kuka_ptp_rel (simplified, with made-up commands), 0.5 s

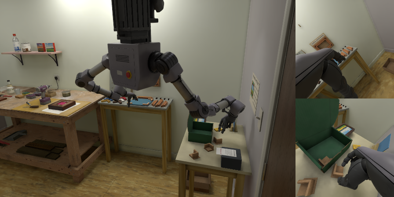R joints 22 22 70 47 -90 -41, 472 -364 100, -40 6 -91, 71 65 -27, 19, tips 15 23 124, 23 70 125, 5 43 74, -11 40 66, -27 38 60. L joints -50 50 115 -31 -27 85, 319 430 173, 26 4 -97, -95 -17 -26, 96, tips 15 12 123, 26 -105 124, 5 -106 125, -16 -106 122, -40 -102 103. Torso joints 748. Base. Camera -806 -951 811, 65 68 -32, 71 -70 -4

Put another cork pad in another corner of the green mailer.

R: PTP_REL {A1 0.38, A2 -0.57, A3 -2.54, A4 -0.54, A5 1.56, A6 -1.53}
R: GRIP(18.9)
L: PTP_REL {A1 -0.03, A2 0.09, A3 -0.01, A4 -0.06, A5 -0.01, A6 0.14}
